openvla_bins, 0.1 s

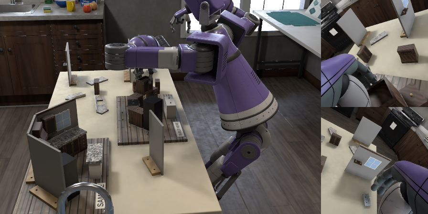R 110 -419 2072, -1 90 45, -98 -10 17, 63, tips 15 7 124, 23 86 125, 6 85 125, -10 40 66. L -77 -128 1811, -1 89 45, 79 28 -54, 42, tips 16 -17 125, 24 -73 126, 7 -73 125, -10 -43 55. Base. Camera 831, 1 -90 -44

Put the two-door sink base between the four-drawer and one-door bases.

128 128 128 128 128 128 169 128 128 128 128 128 128 128 128 128 128 128 128 128 130 129 128 128 128 71 128 128 128 128 128 128 128 128 128 128 128 128 128 128 128
